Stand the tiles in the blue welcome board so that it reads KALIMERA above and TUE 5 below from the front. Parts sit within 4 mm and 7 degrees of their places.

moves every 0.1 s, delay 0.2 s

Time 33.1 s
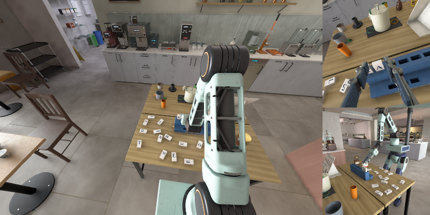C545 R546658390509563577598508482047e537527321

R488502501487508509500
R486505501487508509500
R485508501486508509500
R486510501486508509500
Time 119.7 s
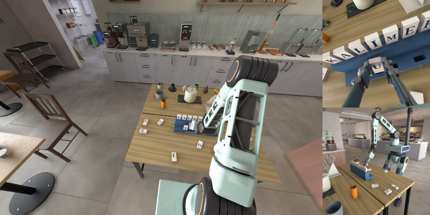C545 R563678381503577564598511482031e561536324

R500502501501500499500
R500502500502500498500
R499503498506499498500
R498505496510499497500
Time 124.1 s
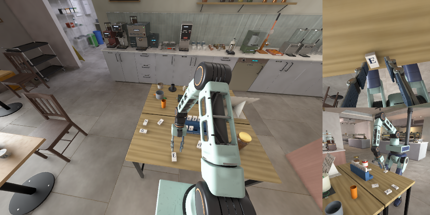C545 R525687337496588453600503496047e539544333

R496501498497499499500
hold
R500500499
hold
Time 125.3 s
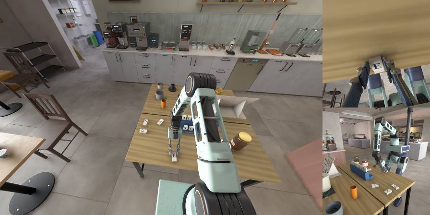C545 R522697335498585447600500497038e534556339

hold
R500500500500500500486
hold
hold
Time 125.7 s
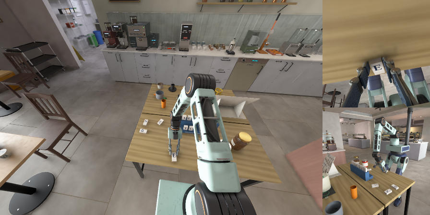C545 R522697335498585448600500497036e534557340

hold
hold
R500500500500500500490
hold
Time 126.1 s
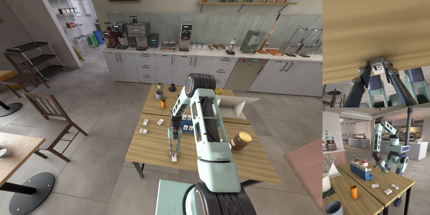C545 R522697335498585448600500497031e534557340

hold
R500490499
R501481500501500500500
R507477506506501500500
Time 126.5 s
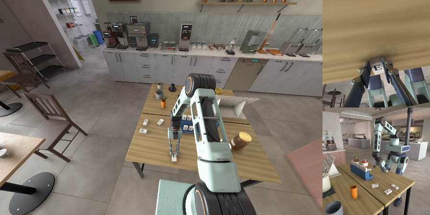C545 R522697335498585447600500497031e534557340

R514478512510502500500
R520480517514503500500
R523482521516503500500
R523486522517503499500
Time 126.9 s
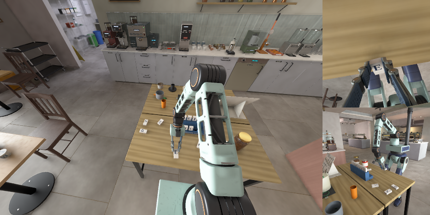C545 R526687339497591458600501495031e536546334

R523489522518503499500
R524490523518503499500
R525491523518502499500
R525492523518502500500
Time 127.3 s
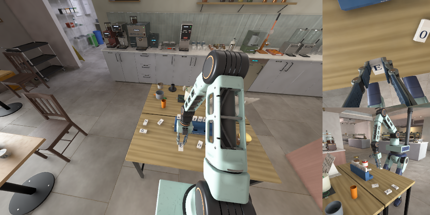C545 R537681348497599484600501491031e541533326

R524491523518503500500
R525490523518503500500
R525489523518503499500
R525488522518503499500
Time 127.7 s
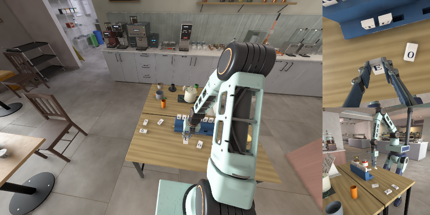C545 R547678358498599512599504488031e548527319

R526486522519503500500
R526484522519503500500
R526485521518503500500
R526491520518503500500
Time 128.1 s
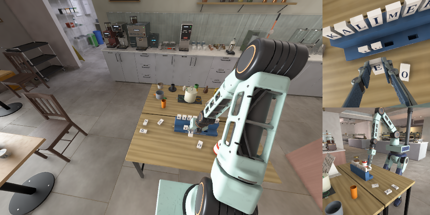C545 R559672368500592539599507485031e557524314

R526499519518503500500e526517504
R522510516515502500500e524525512
R515518511511502499500e521530516
R511517507507502499500e516525513
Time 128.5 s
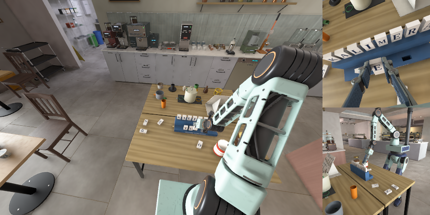C545 R570669376502579562598511483031e569528311

R506510503504501500500e509515507
R502504501
hold
R500500500
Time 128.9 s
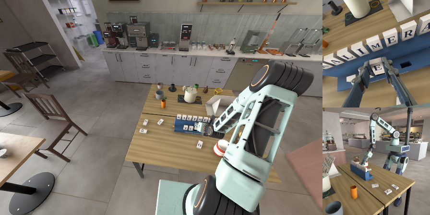C545 R574676379504572569598512482031e576538316

hold
R500501500
R500505501
R499509502
R499509501
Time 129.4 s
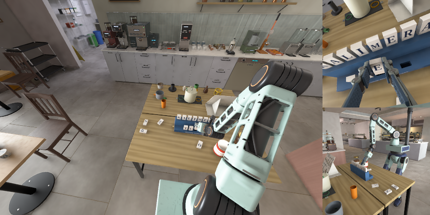C545 R574676379504573569598512482031e576538317

R500506501501500499500
hold
R500502500502500499500
R500504498506500498500
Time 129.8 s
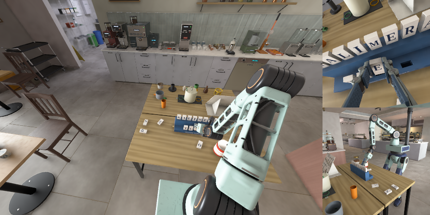C545 R574679380504572569598511482031e577542319

R499505496510499497500
R498507494512499496500
R497508493512500495500
R498509494510500495500
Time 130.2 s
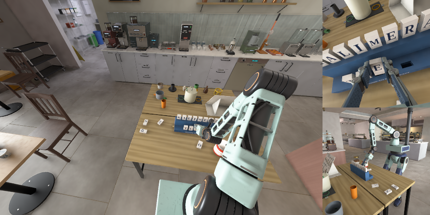C545 R574680379506566575598509484031e579547321

R499509496508500496500
R500506497
hold
hold
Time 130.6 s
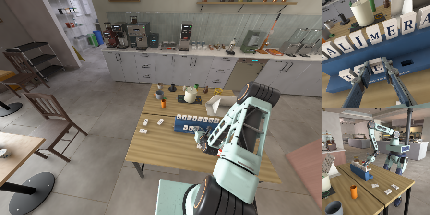C545 R573684376510553584599505485031e582561326

R501501500500500500510
R501501499500500500505
hold
hold
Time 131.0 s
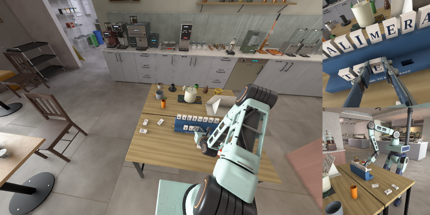C545 R573684376510552585599505486031e583563327

hold
hold
R499499500
R499495498
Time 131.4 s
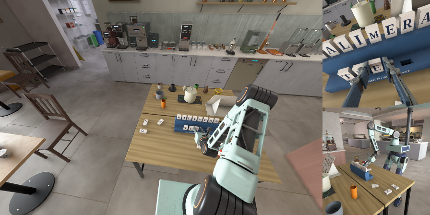C545 R573685376510552585599505486036e583563326

R499489494
R500478491
R499470490499499499511
R493478495494496496500
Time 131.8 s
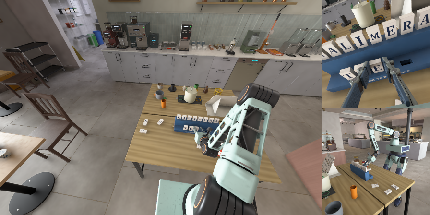C545 R573682374510552585599505486036e583560326

R487491502489492493500
R484498506486490492500
R484498505486490492500
R484498505486489492500
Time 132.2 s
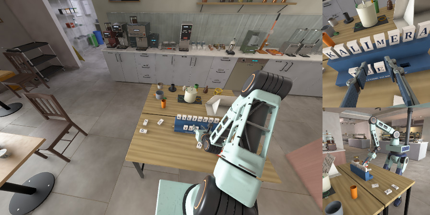C545 R570673372508559581600498492047e576545322

R484498505486489492500
R484498505487488493500
R484497505487488493500
R485497505487487493500
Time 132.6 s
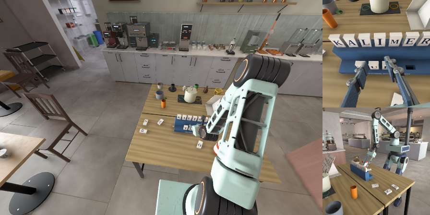C545 R563673375504574567599486509047e562534320

R484498505488487493500
R484498505488487494500
R484497505489486494500
R484497505489485494500
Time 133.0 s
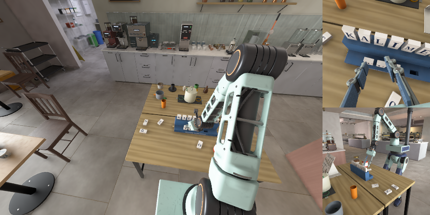C545 R556672377500585552593480531047e553527318

R483498505490485495500
R483497506491485495500
R483497506491484494500
R482497506492483494500
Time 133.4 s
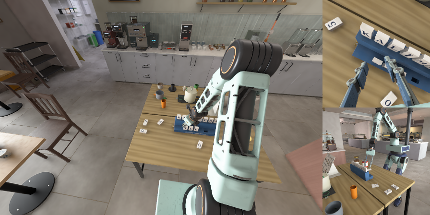C545 R549670380498593537582480554047e549525317

R482498506493483495500
R482498506493483495500
R482497507494483494500
R482498507495483494500
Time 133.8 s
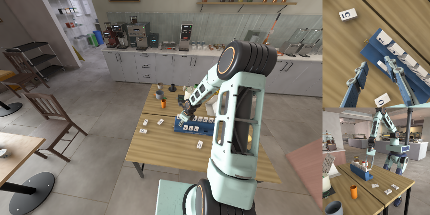C545 R541669382499597525564482575047e548527319

R482499506496483494500
R482500507497482494500
R482500507498483494500
R482503506499483493500
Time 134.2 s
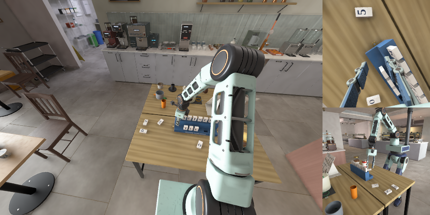C545 R533668385502599516540484590047e545529322

R482505507500483492500
R482507507501483492500
R483508507501483492500
R483509507502483491500
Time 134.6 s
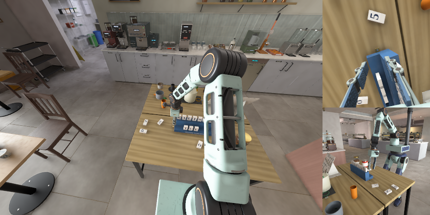C545 R525669389509598516513483598047e538532325

R483510507503483491500
R483511506503484491500
R484511507504485490500
R483511507505485489500
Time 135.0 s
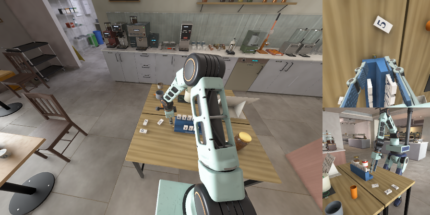C545 R518673392517596521485481597047e527536328

R483510507505485488500
R484510506505486488500
R484510506505487488500
R484510506505487487500
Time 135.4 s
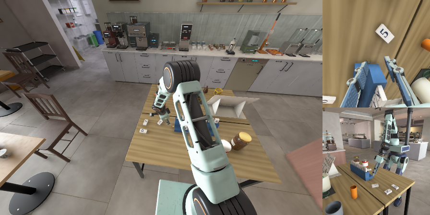C545 R510678395526591532460481589047e510541328

R485509507505487487500
R484510507506487486500
R485510507506488486500
R484510506506489485500
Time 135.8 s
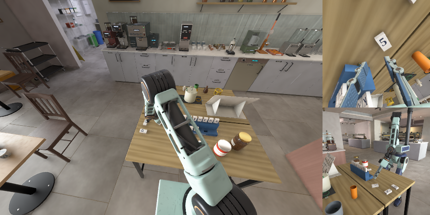C545 R503682398535583544439485578047e493549325

R485508506506490486500
R487507505505491488500
R491506504503493490500
R494505502502496493500
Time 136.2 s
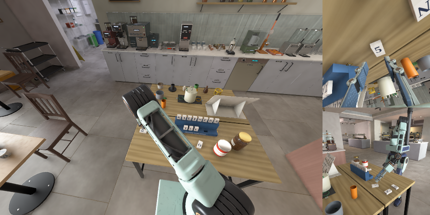C545 R496686401544570557425494565047e478561320

R496503501502498496500
hold
R500500501
hold
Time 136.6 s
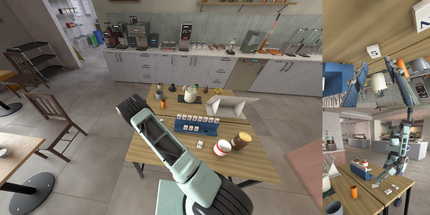C545 R493688402547562563420500560047e473567318

hold
R500510499
R499519499500500500494
R499521499
